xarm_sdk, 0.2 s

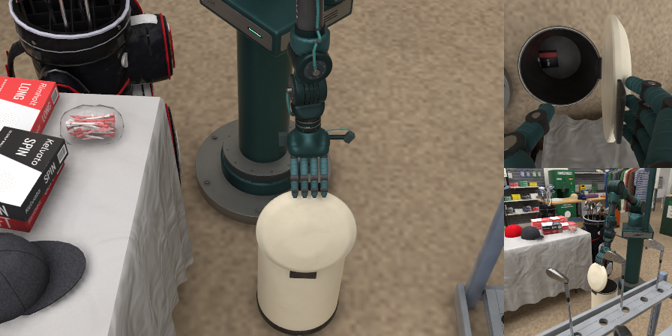R 281 469 586, 13 23 -97, 67 70 25, 83, tips 0 -51 145, 35 50 147, 12 50 147, -12 51 147, -35 50 147. Camera 1123 1219 1885, -44 -50 -75, -75 66 0
arm.set_servo_cartesian([280.8, 469.2, 586.1, 165.3, -3.6, 137.4])
arm.set_gripper_position(558)
arm.move_thumb(0.0, -50.6, 144.7)
arm.move_index(34.5, 50.0, 147.0)
arm.move_middle(11.5, 50.1, 146.9)
arm.move_ring(-11.5, 50.6, 146.8)
arm.move_little(-34.5, 49.9, 146.7)

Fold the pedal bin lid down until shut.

arm.set_servo_cartesian([251.6, 440.4, 552.3, 161.2, -4.3, 139.1])
arm.set_gripper_position(571)
arm.move_thumb(0.0, -52.4, 144.6)
arm.move_index(34.5, 50.5, 146.9)
arm.move_middle(11.5, 50.7, 146.9)
arm.move_ring(-11.5, 50.4, 146.9)
arm.move_little(-34.5, 50.4, 146.6)
